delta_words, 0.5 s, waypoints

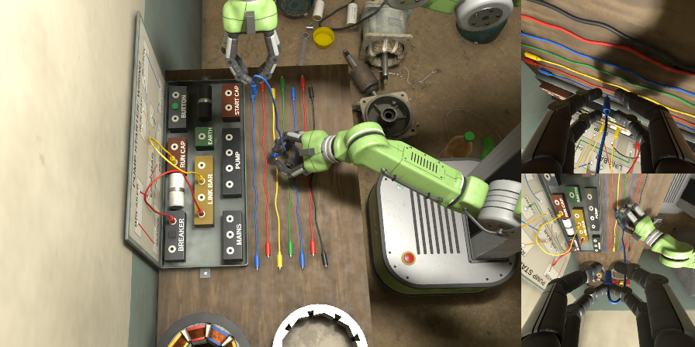R -31 894 509, 2 86 -50, 100 1 6, 16, tips 18 -16 147, 18 16 147, -18 8 146, -18 -9 146. L 31 1223 475, -65 73 20, 11 35 -93, 17, tips 18 16 147, 18 -16 147, -18 -16 147, -18 16 147. Base. Camera 1274, -2 94 33, 100 2 0

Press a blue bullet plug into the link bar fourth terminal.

R right 0 open 1t500500500i500500500m500477487r500523487 L right 2 down 1 away 2 open 1t500500500i500500500m500500500r500500500
